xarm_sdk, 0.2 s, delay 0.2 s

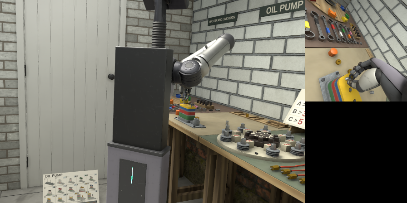R 392 -50 979, 1 0 -100, 93 -36 1, 12, tips 13 26 104, 20 51 105, 6 51 105, -8 36 47. Base. Camera -1117 -467 1203, 91 38 -16, 39 -92 6
arm.set_servo_cartesian([392.3, -50.1, 978.6, 179.5, 0.0, 68.7])
arm.set_gripper_position(127)
arm.move_thumb(13.0, 26.1, 104.0)
arm.move_index(20.0, 50.6, 105.4)
arm.move_middle(5.6, 50.8, 105.3)
arm.move_ring(-8.3, 35.9, 47.0)
base.move(0.0, 0.0, 0.0)

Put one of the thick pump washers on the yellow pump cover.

arm.set_servo_cartesian([392.5, -50.1, 958.5, 178.7, 0.2, 68.7])
arm.set_gripper_position(0)
arm.move_thumb(14.6, 37.6, 100.5)
arm.move_index(18.5, 42.8, 102.7)
arm.move_middle(5.4, 46.0, 103.5)
arm.move_ring(-8.3, 35.9, 46.9)
base.move(0.0, 0.1, 0.0)
